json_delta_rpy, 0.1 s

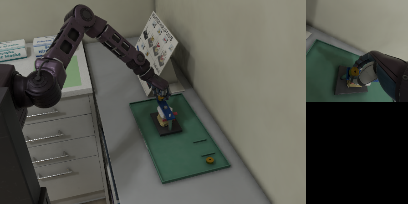R 347 -552 106, 0 -1 -100, -28 -96 1, 21, tips 13 22 105, 20 56 105, 5 54 105, -8 33 50, -18 33 45. Base. Camera -825 -430 903, 82 -6 -57, -9 -100 -3

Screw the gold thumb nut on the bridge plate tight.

{"arm": {"position": {"x": 0.8, "y": -0.2, "z": 0.0}, "rotation": {"roll": -0.2, "pitch": -0.2, "yaw": -11.8}, "grip": 0.07, "ring": {"ring_x": 0.1, "ring_y": 0.9, "ring_z": -1.3}}}
